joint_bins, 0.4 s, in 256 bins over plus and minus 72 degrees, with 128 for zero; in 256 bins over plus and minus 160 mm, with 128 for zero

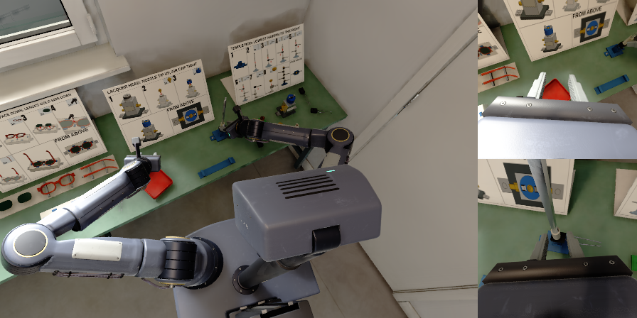R joints 39 78 57 96 54 -35 47, 621 -97 821, 61 35 -72, 49 -87 0, 35. L joints 71 43 75 131 65 -39 66, 468 244 952, 66 -13 -74, -20 -98 0, 42. Torso joints 534. Base. Camera -66 156 1949, 40 -21 -89, -26 -96 11

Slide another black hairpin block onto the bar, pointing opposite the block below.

143 111 137 154 129 116 141 89 144 144 117 126 99 132 129 107 127 128 128 128
